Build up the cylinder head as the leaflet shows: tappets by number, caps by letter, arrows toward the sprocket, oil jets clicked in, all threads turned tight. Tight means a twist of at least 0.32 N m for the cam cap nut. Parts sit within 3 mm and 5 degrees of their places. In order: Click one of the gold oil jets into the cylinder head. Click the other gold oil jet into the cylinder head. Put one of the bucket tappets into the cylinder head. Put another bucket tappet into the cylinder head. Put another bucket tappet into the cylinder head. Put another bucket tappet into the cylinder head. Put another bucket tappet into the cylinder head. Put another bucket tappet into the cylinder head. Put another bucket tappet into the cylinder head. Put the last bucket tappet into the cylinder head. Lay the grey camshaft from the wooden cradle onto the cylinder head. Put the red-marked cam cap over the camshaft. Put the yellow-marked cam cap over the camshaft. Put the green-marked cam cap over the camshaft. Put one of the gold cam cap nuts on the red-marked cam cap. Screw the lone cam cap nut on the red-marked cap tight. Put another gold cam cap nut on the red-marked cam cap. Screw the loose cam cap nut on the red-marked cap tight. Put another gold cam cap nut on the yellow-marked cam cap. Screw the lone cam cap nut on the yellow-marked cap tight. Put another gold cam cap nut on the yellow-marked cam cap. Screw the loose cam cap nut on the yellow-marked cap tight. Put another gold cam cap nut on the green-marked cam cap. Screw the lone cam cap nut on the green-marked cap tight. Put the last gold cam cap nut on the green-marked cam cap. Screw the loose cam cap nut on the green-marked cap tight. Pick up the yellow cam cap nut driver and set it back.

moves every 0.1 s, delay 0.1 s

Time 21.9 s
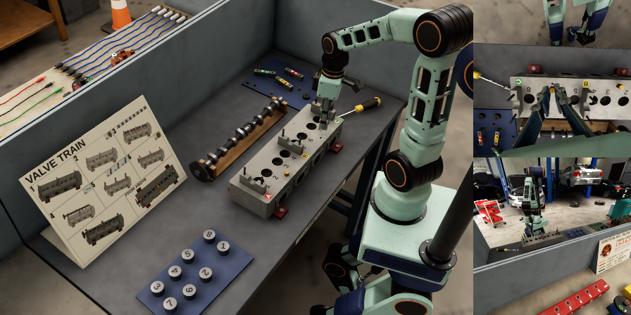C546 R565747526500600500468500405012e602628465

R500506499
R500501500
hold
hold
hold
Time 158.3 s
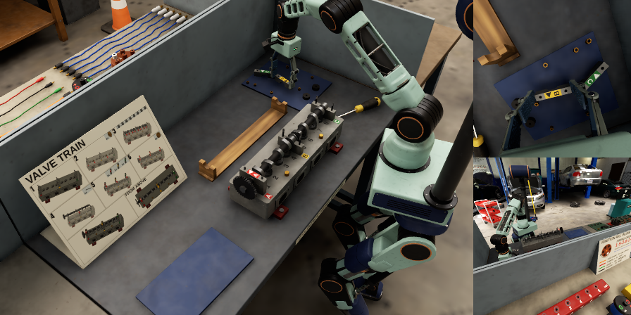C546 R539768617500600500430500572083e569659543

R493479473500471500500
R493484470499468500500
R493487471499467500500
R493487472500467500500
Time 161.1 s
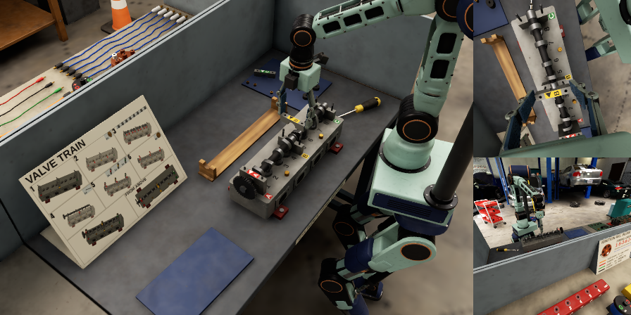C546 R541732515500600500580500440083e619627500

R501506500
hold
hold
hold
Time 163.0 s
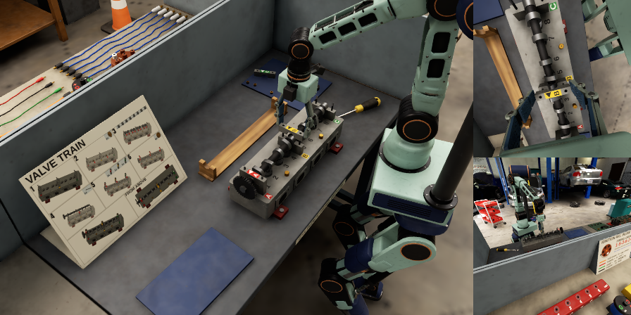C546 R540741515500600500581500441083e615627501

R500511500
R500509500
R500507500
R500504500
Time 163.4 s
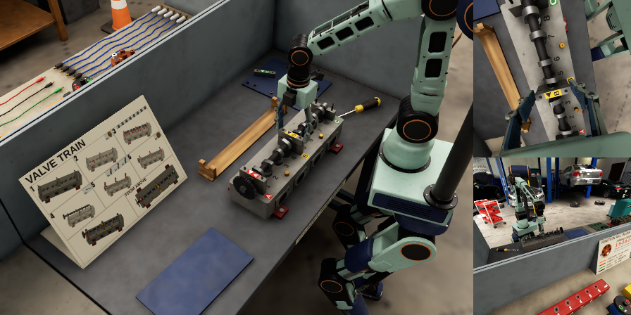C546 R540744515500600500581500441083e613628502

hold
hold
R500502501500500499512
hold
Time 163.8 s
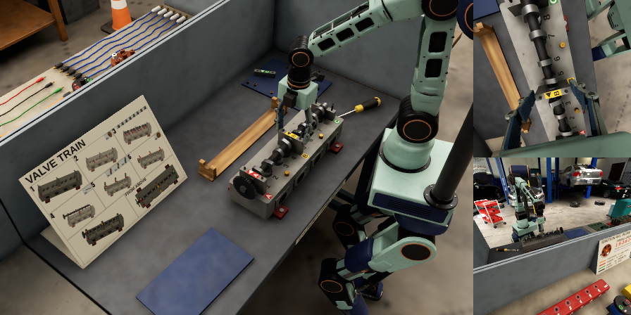C546 R540745515499600501581501441084e613628502

hold
R500500500
hold
hold
R500491500
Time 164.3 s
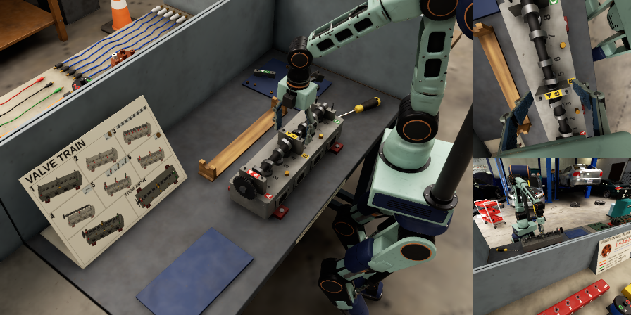C546 R540745515500600500581500441095e612628502

R500481501
R499472507
R497469517500499500500
R496480532499496500500
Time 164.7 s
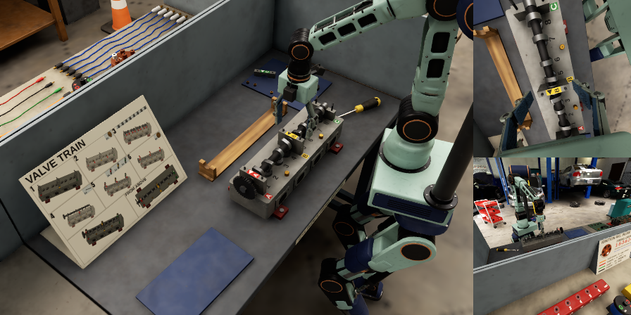C546 R540736517500600501581500441096e617627501

R495496545499495500500
R494508552500495499500
R494512553501494500500
R494513552501494500500
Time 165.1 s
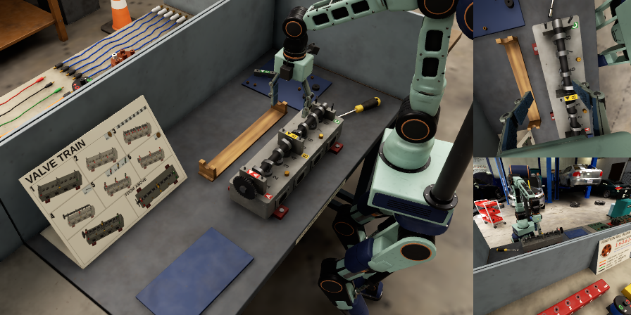C546 R537734537501600500585499447095e608629506

R495513552500495500500
R494514551500495501500
R494514552501495501500
R494513551501495501500
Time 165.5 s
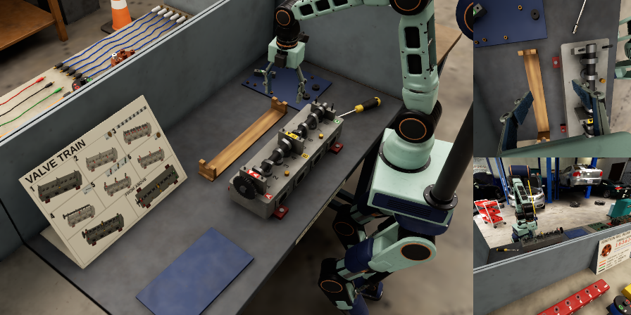C546 R534740560500600499589499455096e596633517

R494513551501495501500
R495513551501494500500
R494513551501494500500
R494513551501495501500
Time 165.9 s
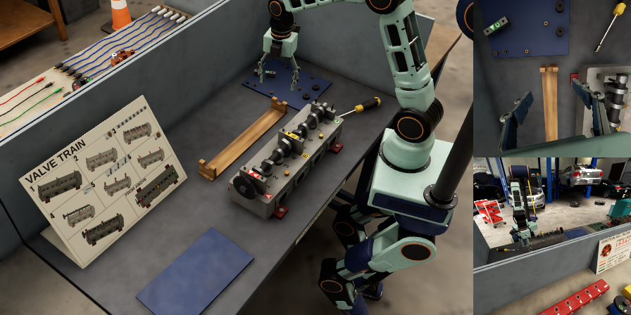C546 R531746582501600499593499463096e587641530

R494513551501495501500
R494513551501495501500
R494514551501495501500
R494514552501494501500
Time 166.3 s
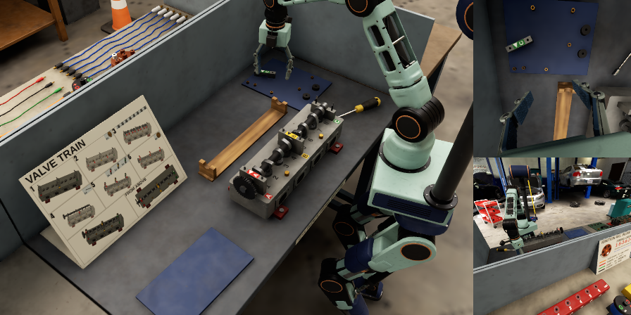C546 R528751605501600499595499470095e580653546

R494513551501494501500
R494513551501495501500
R494515549501495501500
R495521537501496501500
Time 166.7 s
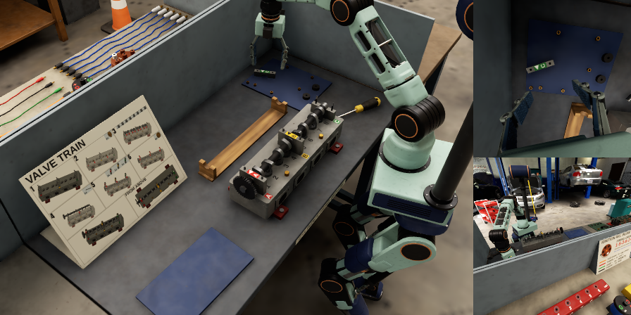C546 R525757627500600499598499478095e575672561

R497525522
R498520510502499500500
R499513503
R499506500
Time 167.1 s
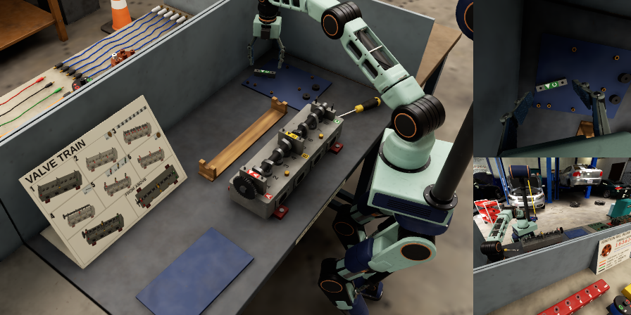C546 R523766636501600500598499482096e574682566

hold
hold
hold
hold
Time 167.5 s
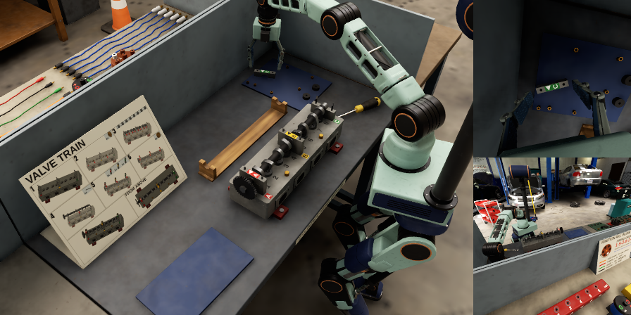C546 R523767636500600500598500482095e574682566

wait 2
R500508500
R500515500
R500515500
R500511501
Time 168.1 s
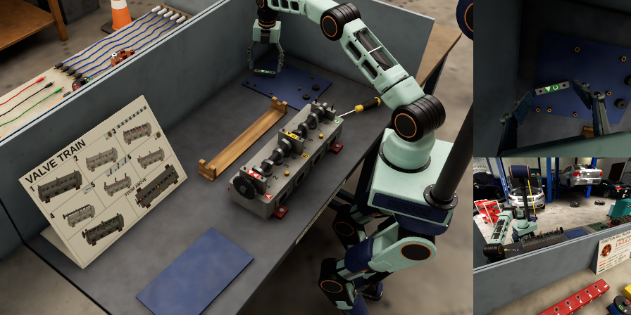C546 R523771636500600500598500482096e573683566

R500506500
R500502500
hold
R500500500500500501478
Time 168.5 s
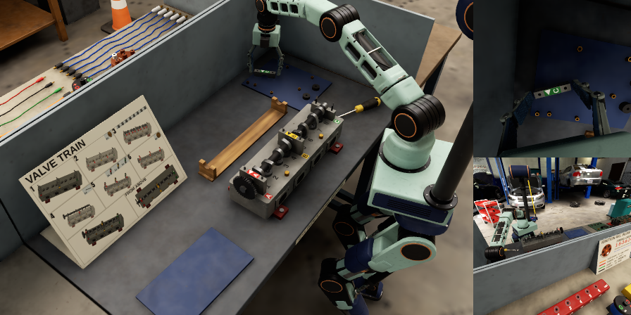C546 R523773636500600500598500482096e573684567

R500500500
hold
hold
hold
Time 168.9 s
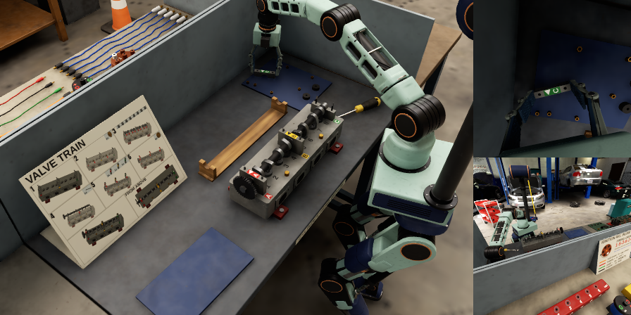C546 R523773636500600500598500482083e574683567

hold
hold
hold
R500491500
R501481497500501500500
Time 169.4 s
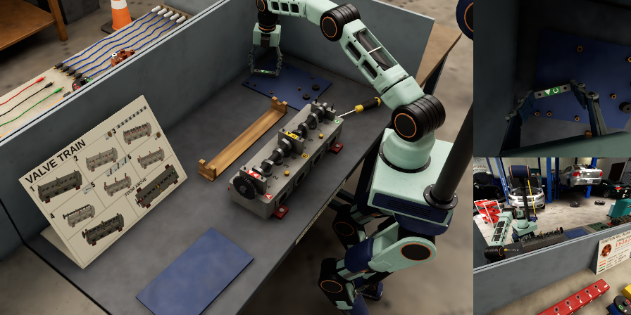C546 R523772636500600500598500482083e574683566

R507473487500502500500e503471486
R513471475499504499500
R519473466500505499500
R521479460500506499500
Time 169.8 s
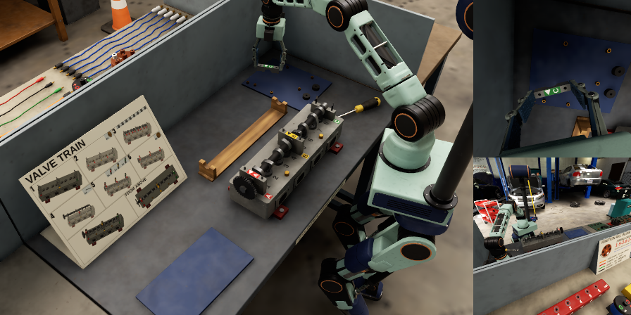C546 R529761626500600501597501476083e577665557

R522480458499506499500
R522480458499506499500
R521480459499506499500
R522480458499507499500
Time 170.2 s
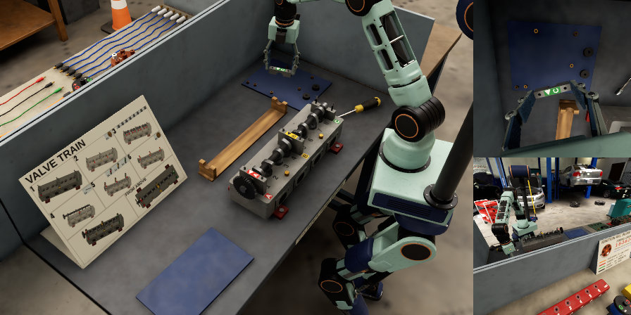C546 R539752608500600501594501467083e586647543

R522480458499507499500
R522480459499506499500
R521481460498506499500
R521481459498506499500
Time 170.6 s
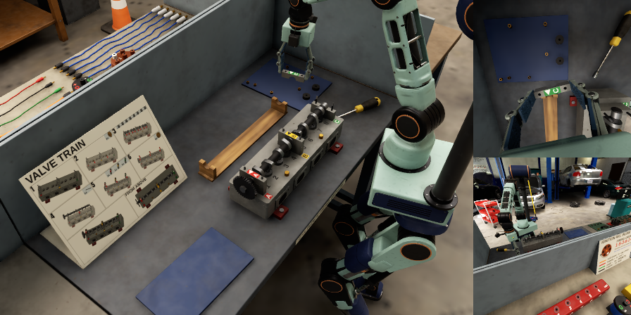C546 R549744590500600501591501458083e597635527

R521480459499506499500
R522479458499506499500
R522480459499507499500
R521481460499507499500
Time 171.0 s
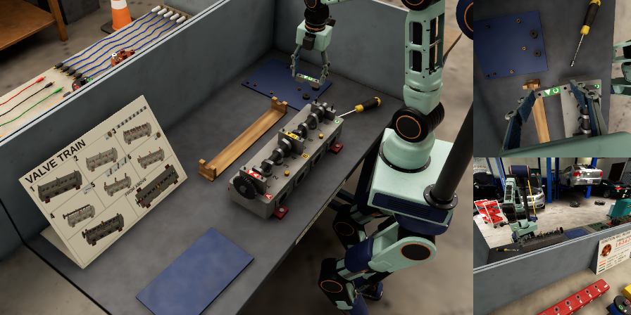C546 R559735572499600501586501449083e611628512

R521480459499506499500
R520482461499505500500
R516496470499504499500
R510510481499503499500
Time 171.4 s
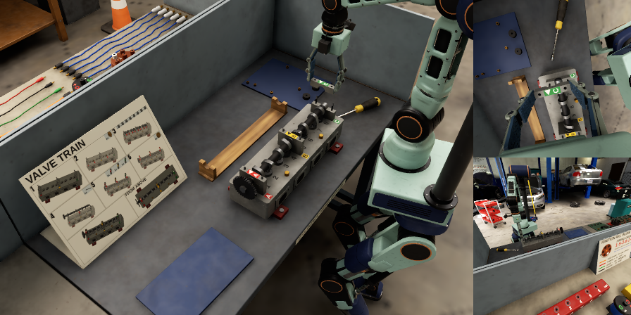C546 R568730556499600501582501442083e626627498

R504514492499502499500
R501511498
R500506500
hold
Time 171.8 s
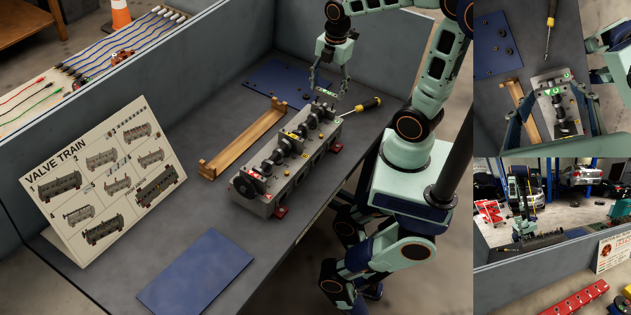C546 R569735554500600500580500441083e626627499

hold
hold
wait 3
R499503501
R498506502500499500500
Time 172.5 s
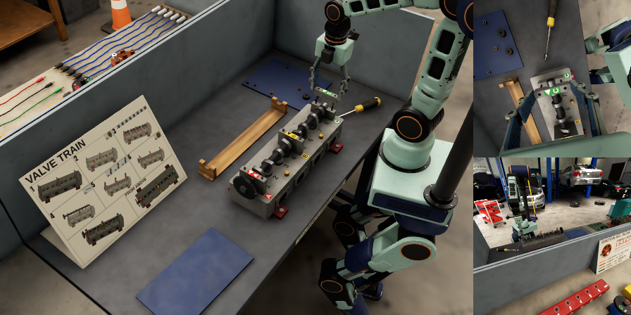C546 R569735554500600500581500441083e625627499

R498507502
R499506501
R500505500
R500504500
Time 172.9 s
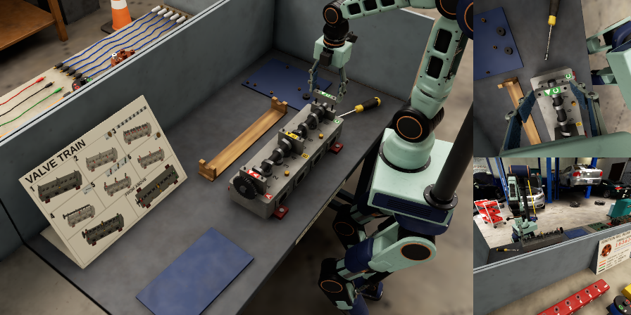C546 R569738554500600500581500441083e624627500

R500502500
hold
hold
R500504500
R500509500
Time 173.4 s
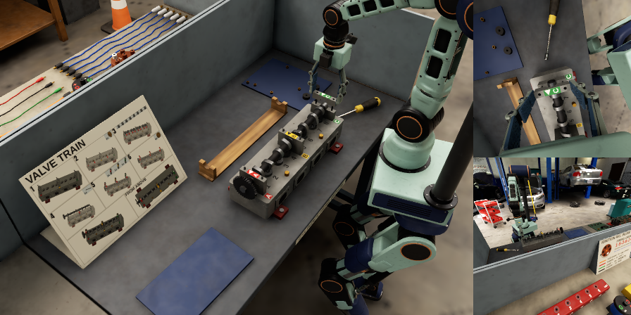C546 R569739554500600500581500441083e623627501

R500512500
R500512500
R500509500
R500507500
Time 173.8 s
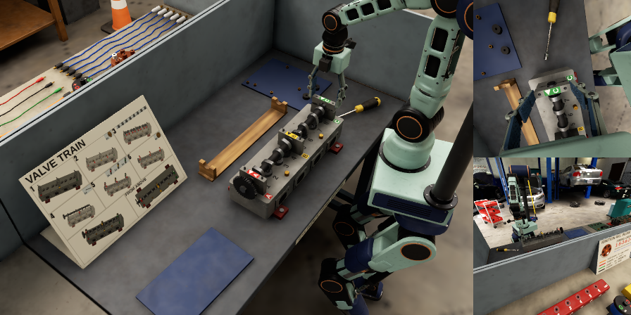C546 R569744554500600500581500441083e621627502

hold
hold
hold
R500502500500500500512
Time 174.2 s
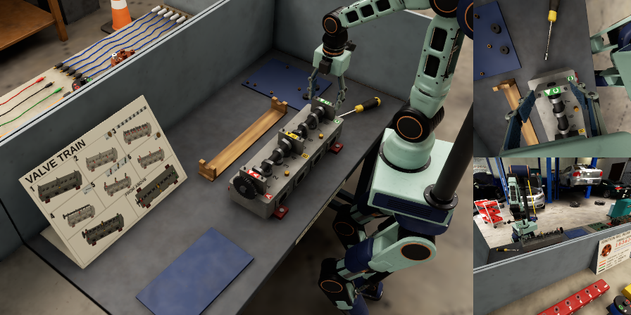C546 R569744554500600500581500441083e621627502

hold
hold
hold
hold
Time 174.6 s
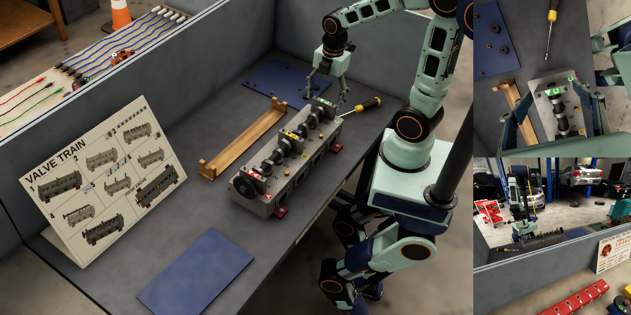C546 R569745554500600500581500441096e621627503

hold
R500492500
R499483502
R493480510500498500500
R486483520500495500460
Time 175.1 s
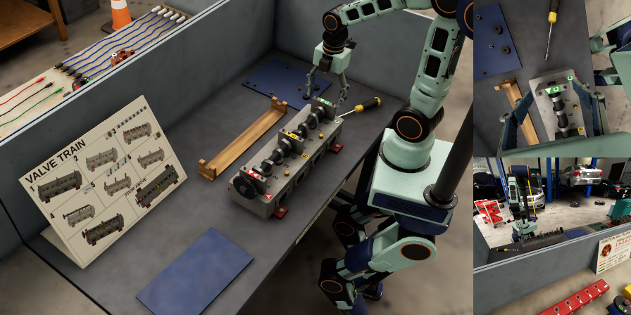C546 R568740555500600500581501442096e622627502

R478494531499492499460
R474506538499490500460
R471512542500490500460
R472512542501490501460
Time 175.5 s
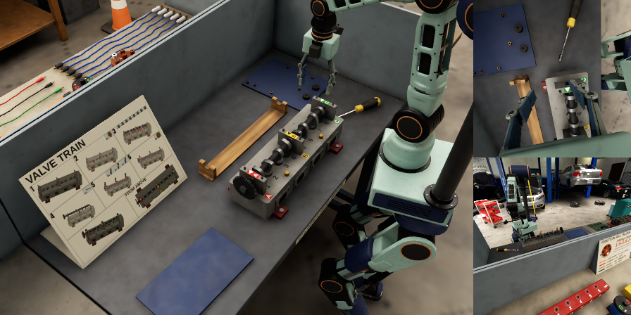C546 R558739569500600499588499453069e608630514

R472511541501489501460
R471511542501489501473
R471512543501489501500
R471512542501489501500
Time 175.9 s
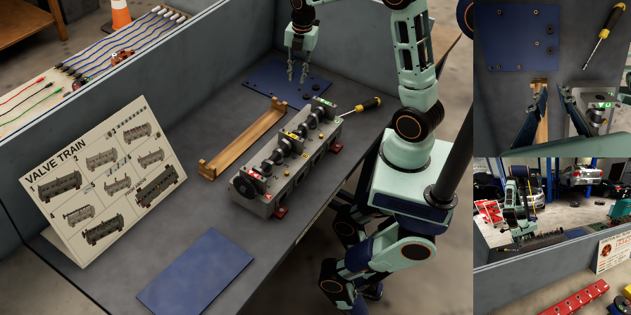C546 R545744587501600499595499467020e594637529

R472516541501490501500
R474522538501491501500
R478531531501492501500
R484538523501494501500
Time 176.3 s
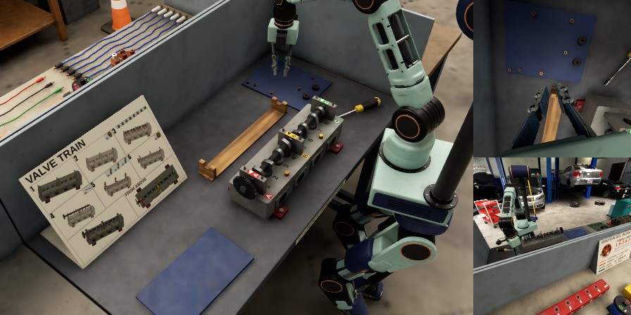C546 R533752604501600499598499482020e582650544

R491538513501496501500
R496534506
R499523502
R500514500
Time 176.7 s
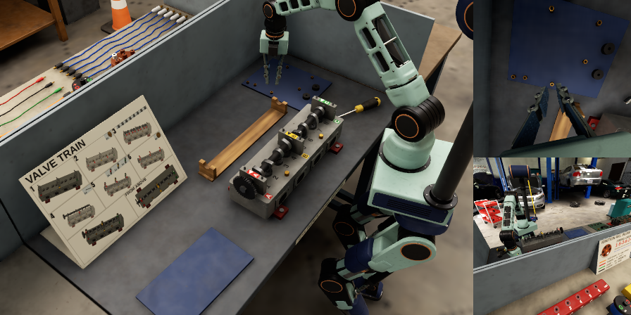C546 R529768609501600499599499487020e578658550

R500506500
hold
R500500500
hold
hold
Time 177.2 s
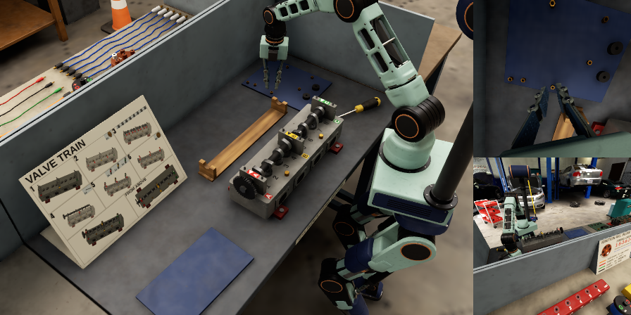C546 R529770609500600500599500487020e578658550

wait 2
R500507499
R500514498500499500500
R500515498500498500500
R500511499
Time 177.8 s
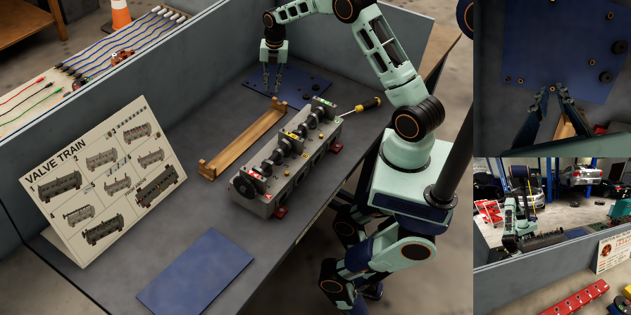C546 R529775609500600500599500488020e577660551

hold
R500502500
hold
R500500500500500500479
hold
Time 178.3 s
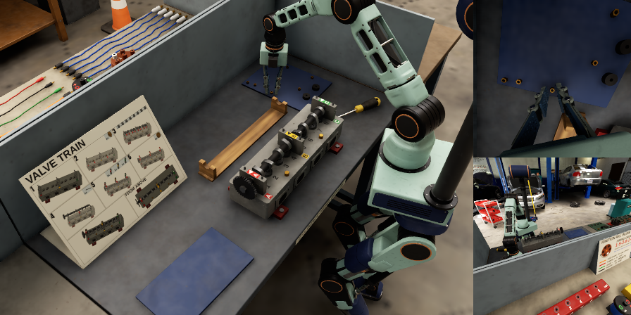C546 R529776609500600500599500488017e577660552

hold
hold
hold
hold
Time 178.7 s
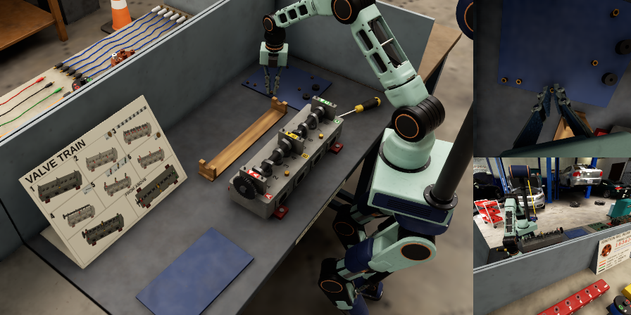C546 R529776609500600500599500488009e577660552

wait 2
R500491500
R500480498500499500500
R499468491500497500500
R498464481500494500500
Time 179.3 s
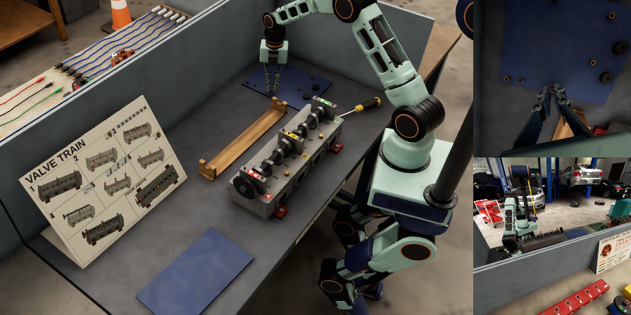C546 R529770608500600500599500490009e579656549

R496468467500490500500e507476474
R495478457500486499500
R493484452499485499500
R494487451499485499500
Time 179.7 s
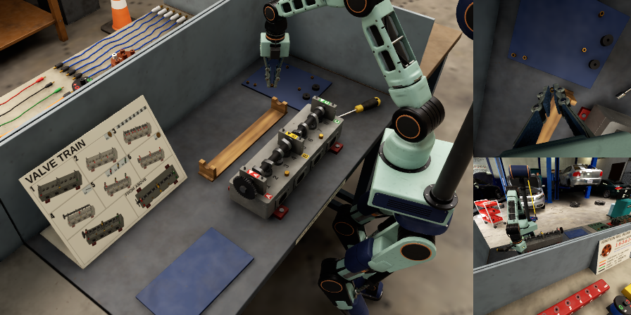C546 R527758592500600501600500507009e583645537

R495488451499484500500
R494488451499484500500
R494489452499484500500
R494489451499485499500
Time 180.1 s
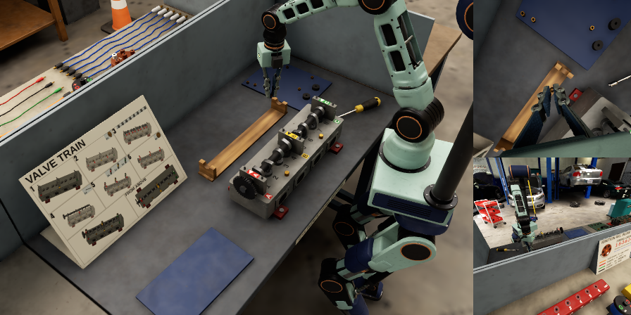C546 R525752571500600501595500530009e589638526

R494488450499484499500
R494488451499484500500
R494489452499485500500
R494489451499485500500
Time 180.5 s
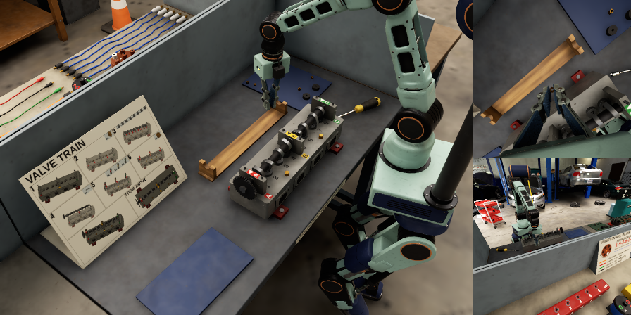C546 R523747548500600500585500552009e594634517

R494488451499484500500
R494488451500484500500
R494488450500484500500
R494488451499485500500
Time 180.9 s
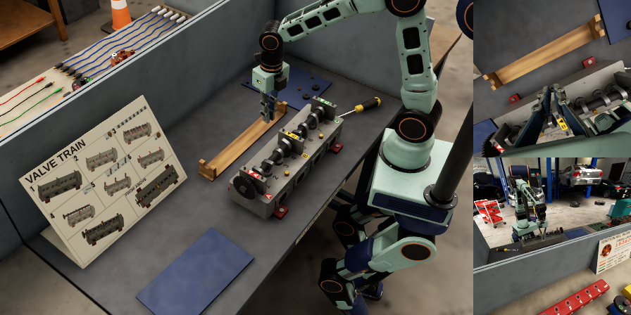C546 R521742526500600501570500571009e598631510

R494489452499485500500
R494489452499484499500
R494488450499484499500
R494488451499484500500
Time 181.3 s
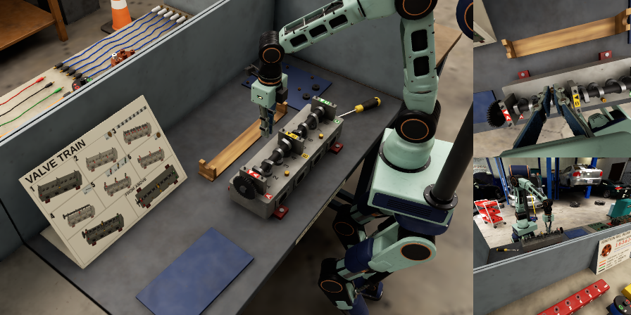C546 R519737505500600501551499586009e599631505

R494489451499484500500
R494489451499485500500
R494489451499485500500
R494491453500485500500
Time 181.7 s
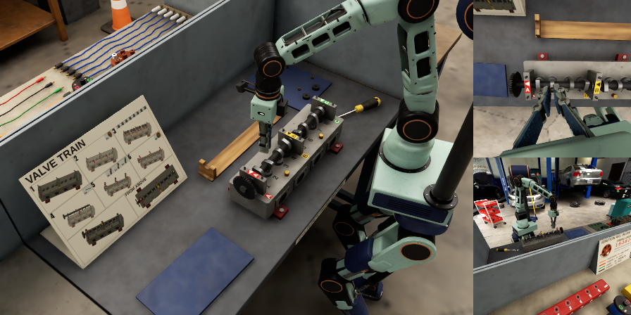C546 R517732483500600500529500596009e596631502

R496502465500489500500
R497514478499493500500
R498516491
R500513498
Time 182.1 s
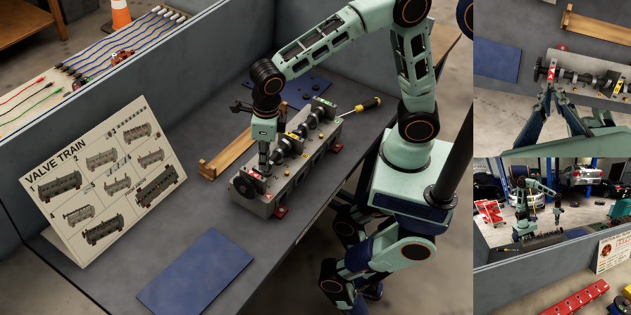C546 R516734469501600500514500599009e591633501

hold
hold
R500500500
hold
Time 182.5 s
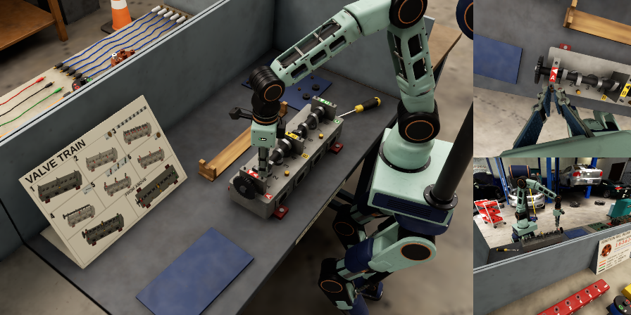C546 R516736469500600500515500599009e590633501

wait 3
R498503499
R497507499
R498508499
R499506499500499501500
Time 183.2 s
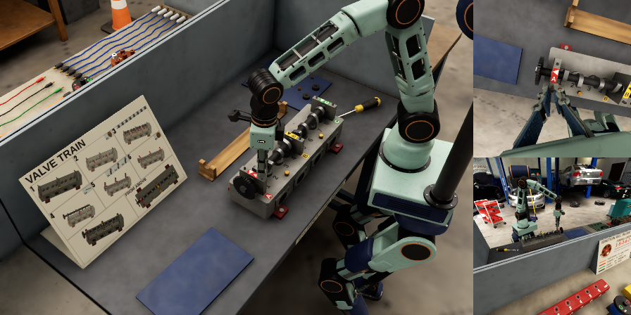C546 R515739468501600500515500599009e589634501

R500504500
R500503500
hold
hold
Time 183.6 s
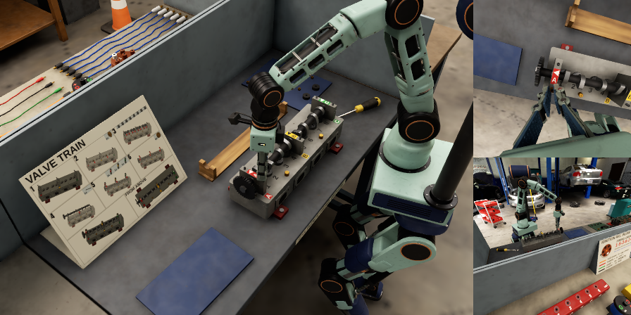C546 R515740468500600500514500599009e588634501

hold
R499501500500524500500
R499501500500547500500
R499501500501554500500
R499501500501555500500
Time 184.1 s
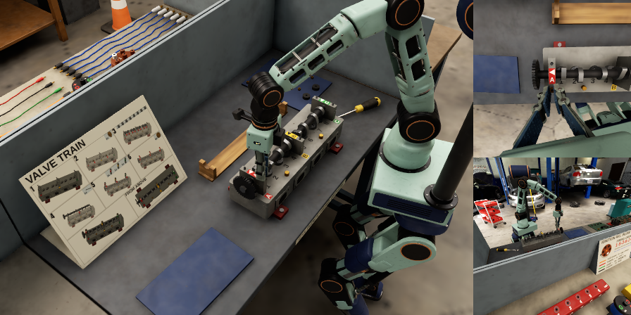C546 R515740468500600500556500583009e589634499

R499501500501555500500
R499501500501556500500
R499500500501555500500
R499500500501554500500
